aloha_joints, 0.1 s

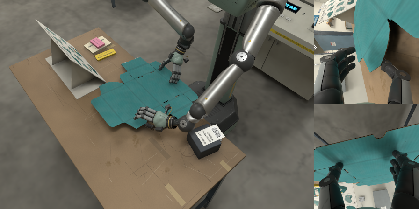R joints 77 6 -124 110 -72 -58 118, 444 -33 18, 58 1 -81, 12 99 10, 119, tips 0 -69 145, 23 68 147, 0 68 147, -23 68 147. L joints 59 22 -85 26 -13 50 52, 771 156 64, 46 -81 -35, -17 31 -94, 56, tips 0 37 145, 23 -36 147, 0 -36 147, -23 -36 147. Torso joints 795. Base. Camera 1143 722 1053, -39 -47 -79, -78 63 1
[1.024, 0.390, -1.477, 0.461, -0.231, 0.865, 0.899, 0.44, 0.000, 0.037, 0.145, 0.023, -0.036, 0.147, 0.000, -0.036, 0.147, -0.023, -0.036, 0.147, 1.352, 0.113, -2.158, 1.928, -1.259, -1.017, 2.060, 0.95, 0.000, -0.069, 0.145, 0.023, 0.068, 0.147, 0.000, 0.068, 0.147, -0.023, 0.068, 0.147, 0.795, 0.000, 0.000, 0.000]

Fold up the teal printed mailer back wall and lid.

[1.030, 0.373, -1.500, 0.443, -0.212, 0.885, 0.868, 0.44, 0.000, 0.037, 0.145, 0.023, -0.036, 0.146, 0.000, -0.036, 0.146, -0.023, -0.036, 0.146, 1.374, 0.112, -2.133, 1.950, -1.330, -1.027, 2.113, 0.95, 0.000, -0.069, 0.145, 0.023, 0.068, 0.147, 0.000, 0.068, 0.147, -0.023, 0.068, 0.147, 0.795, 0.000, 0.000, 0.000]
